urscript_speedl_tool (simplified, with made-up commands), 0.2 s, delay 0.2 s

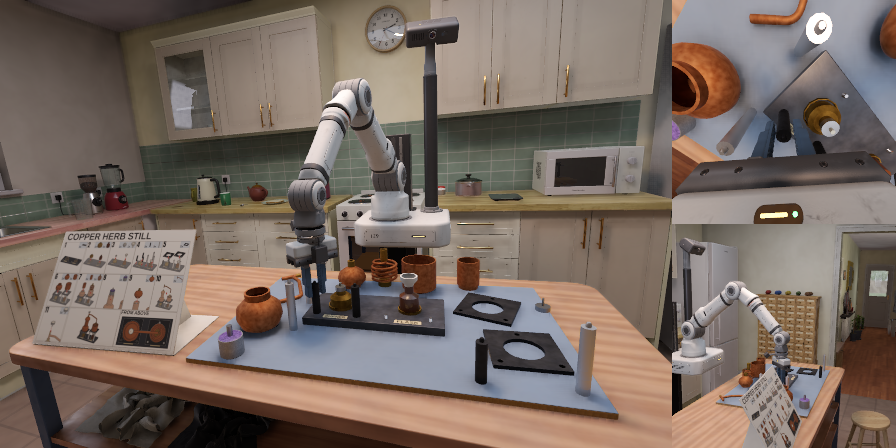R -70 311 756, 0 100 0, 83 0 56, 25. Base. Camera 402, -1 20 98, 100 7 0

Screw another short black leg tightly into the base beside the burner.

speedl(in_tool([0.003, 0.003, 0.000, 0.00, 0.00, -2.22]), a=5)
rq_move(197)
set_base([0.000, 0.000, 0.00])
